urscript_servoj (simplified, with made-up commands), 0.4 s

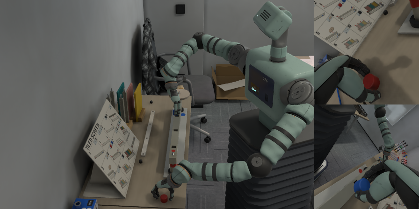R joints 35 89 -47 117 131 -58 -42, 359 -287 196, 1 1 -100, 18 98 1, 25, tips 13 19 104, 18 57 105, 3 57 105. L joints 49 25 -55 62 65 -47 13, 566 81 18, 0 0 -100, -77 64 0, 45, tips 13 -10 104, 18 -68 105, 4 -68 105. Torso joints 331. Base. Camera 936 1208 1146, -26 -83 -49, -94 33 -4
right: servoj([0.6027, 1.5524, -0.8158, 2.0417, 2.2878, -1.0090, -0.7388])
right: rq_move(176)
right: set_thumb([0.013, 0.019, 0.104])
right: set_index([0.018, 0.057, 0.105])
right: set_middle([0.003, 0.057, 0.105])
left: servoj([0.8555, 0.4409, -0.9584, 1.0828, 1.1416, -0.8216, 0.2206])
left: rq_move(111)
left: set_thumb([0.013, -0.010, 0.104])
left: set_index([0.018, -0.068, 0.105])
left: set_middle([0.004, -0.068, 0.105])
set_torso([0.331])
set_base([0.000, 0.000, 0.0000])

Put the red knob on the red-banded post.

right: rq_move(223)
right: set_thumb([0.014, 0.034, 0.101])
right: set_index([0.017, 0.047, 0.103])
right: set_middle([0.004, 0.051, 0.104])
left: servoj([0.8554, 0.4411, -0.9582, 1.0835, 1.1411, -0.8217, 0.2216])
left: rq_move(151)
left: set_thumb([0.013, -0.016, 0.104])
left: set_index([0.018, -0.060, 0.105])
left: set_middle([0.004, -0.062, 0.105])
